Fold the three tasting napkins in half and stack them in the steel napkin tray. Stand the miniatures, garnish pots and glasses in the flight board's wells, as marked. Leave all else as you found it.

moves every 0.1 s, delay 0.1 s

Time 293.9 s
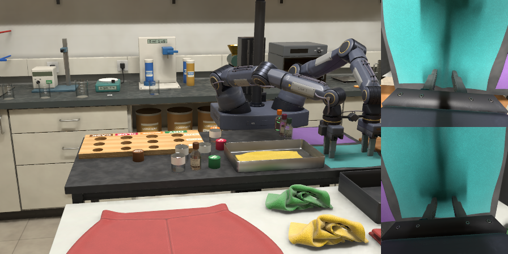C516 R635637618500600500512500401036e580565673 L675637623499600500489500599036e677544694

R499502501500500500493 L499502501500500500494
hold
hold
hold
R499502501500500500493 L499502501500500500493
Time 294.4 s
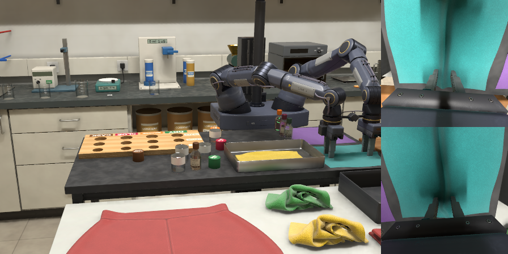C516 R635637618500600500511500401030e580566674 L675637623499600500489500599030e677544694

hold
hold
hold
R499502502500500500494 L499502501500500500494
hold
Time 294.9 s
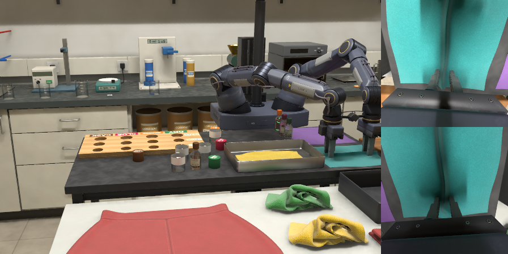C516 R635637618500600500511500401023e580566674 L675637623500600500489500599024e677544694

hold
hold
R498502501500500500493 L499502501500500500493
hold
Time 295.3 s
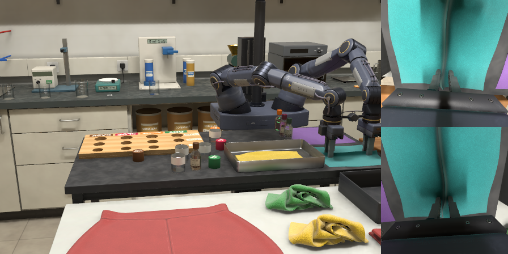C516 R635637618500600500511500401011e580565673 L675637623500600500489500599012e677544694

hold
hold
R499502501500500500496 L500502501500500500495
hold
R499501501500500500503 L499502502500500500504
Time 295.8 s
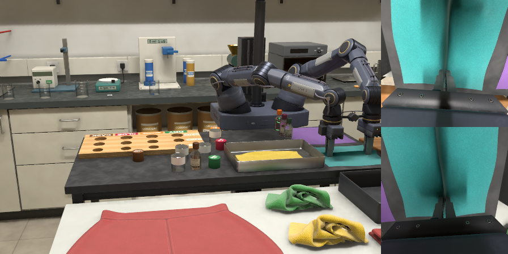C516 R635637618500600500511500401005e580565674 L675637623500600499489501599004e677544694

hold
R498502501500500500495 L499502502501500500495
hold
hold
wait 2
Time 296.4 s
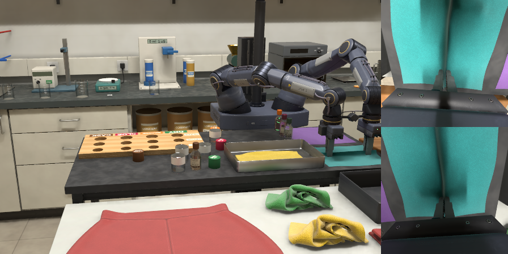C516 R635637618500600500511500401002e580565673 L675637623500600500489500599002e677544694

hold
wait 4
R499496501499500500500 L499497502500500500500
R499491501 L499491502499500500500
R499483502498500500500 L499484501498500500500
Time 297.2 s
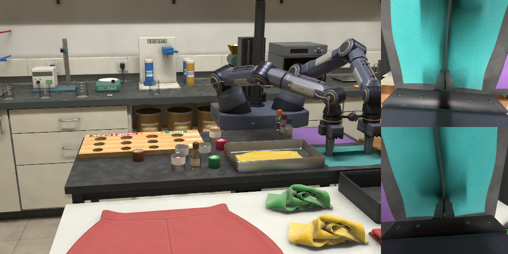C516 R635635618500600499511499401002e580564674 L675635623499600499489501599002e677543695

R499479503498500500500 L499479501497500499500
R499476501497500500500 L499476501497500499500
R499476501497500500500 L499475501497500499500
R498475501496500499500 L498474501497500500500
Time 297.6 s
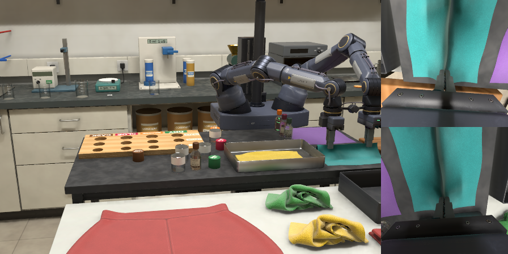C516 R635626618500600495511495401002e578557675 L675626623500600495489505599002e677537699

R498473502496500499500 L498473501496500500500
R497471502495500499500 L498471501495500500500
R497470501495500499500e492483503 L497470501494500499500
R497470501494500499500e491482504 L497469500494500499500
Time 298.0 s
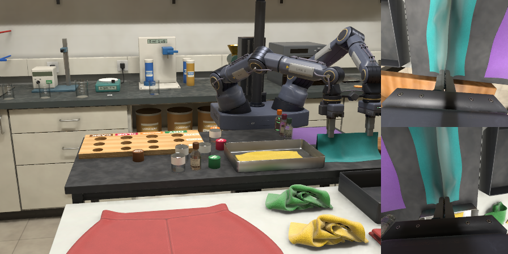C516 R635616619501599489511489401002e575550676 L674616623501599489489511599002e677531703

R496470500494500500500e492483506 L496470500494500499500
R493470498493500500500 L493470499494500499500
R488471496494500499500 L488471496494500499500
R480471493493499499500 L480470492493500499500
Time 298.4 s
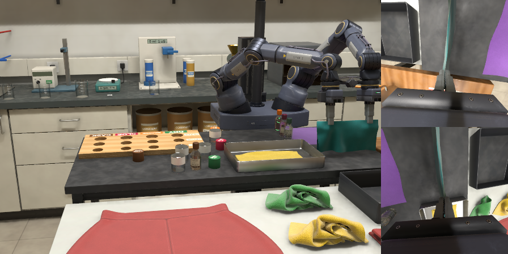C516 R632602618502598479511479403002e569539679 L671602622502598479489521597002e675523710

R473473490493499499500 L474473491493500499500
R470480489494500499500 L470480490494500499500
R469488489496500499500 L470488490495499500500
R467495488497500500500 L468495489497499500500
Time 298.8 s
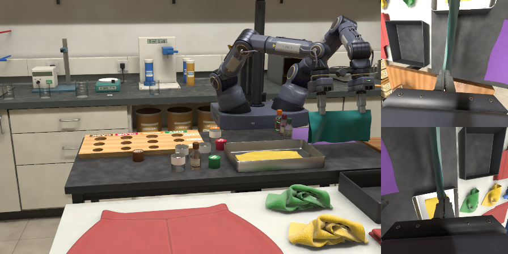C516 R620593613504596471511471405002e559531681 L660593618503596471488529595002e670520711

R464498487498500500500 L465498488498500500500
R461499486498500500500 L460499486498500499500
R459499486498499500500 L459499486498500500500
R456499485 L457499485498500500500
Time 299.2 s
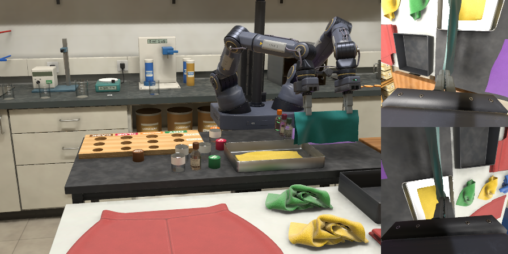C516 R604593606504595468512468406002e547528681 L644593612504595469488531594002e662522705

R457499484499500500500 L457500484498500500500
R457500484499500500500 L457500484498500500500
R459500485498500500500e475504498 L458500485
R462500486 L461499487499500500500
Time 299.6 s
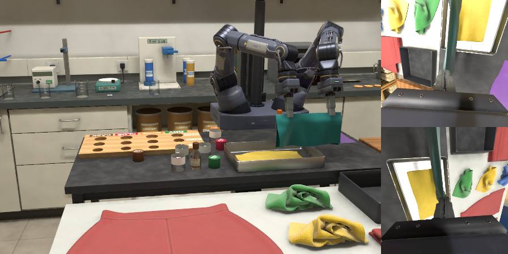C516 R586593599504594467512466407002e537528681 L626593604504594467488533594002e650527697

R464500487 L464500488499499500500
R470500489 L471500489
R476500491 L476501490499500500500
R479504491 L479504492
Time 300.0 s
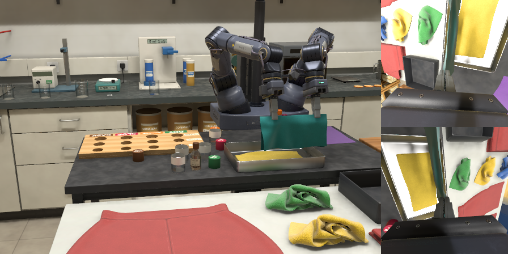C516 R572593594504594466512466407002e530530681 L612593599504594466488534593002e640533692

R481508492 L480508492
R481512492 L482512493
R483513493 L483514493
R486514494 L486514494
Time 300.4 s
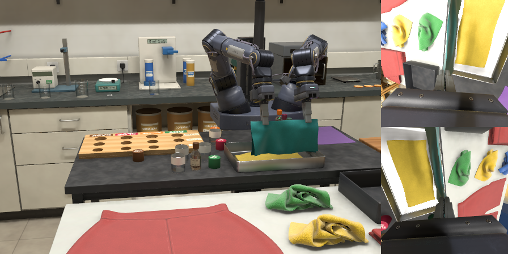C516 R564598590504594466512466407002e527533680 L604598595504594466488534593002e632541688

R488513495 L488514495
R491511497 L492511497
R495507499 L495507499
L498502500
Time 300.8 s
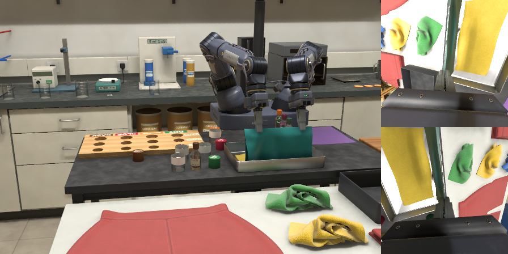C516 R560603588504594466512466407002e525535678 L600603593504594466488534593002e628546686

R500500501
hold
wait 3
R501503501499500500500 L501504501
R501509500 L501509501499500500500
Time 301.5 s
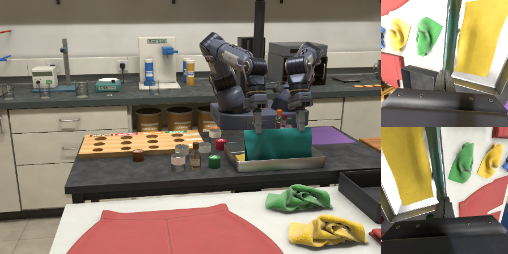C516 R560604588504594466512466407002e525536678 L599604593504594466488534593002e628547686

R500512500498500499500 L501512501498500500500
R500511502 L501510502498500500500
R500508508497500500500 L500508508497500499500
R499506513497500500500 L499506513497500499500
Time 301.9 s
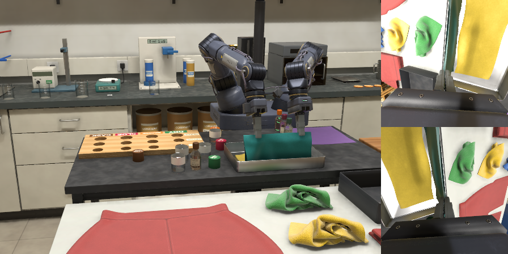C516 R560609588505593464512464408002e523535679 L599609593504593464488536592002e630544686

R499504518497500499500 L498505518496500500500
R498505520497500499500 L499506520496500500500
R498506519496500500500 L499507519497500500500e508485508
R499507516497500500500 L499507517497500500500
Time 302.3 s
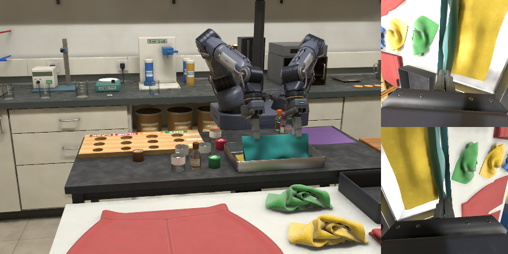C516 R559612595506591459511459410002e520530684 L599612600505591459488542590002e633535691

R499508515497500500500 L499508516497500500500
R499509516497500500500 L499508516497500499500
R499508516497500500500 L499508515497500499500
R499509514497500500500 L499509514497500500500
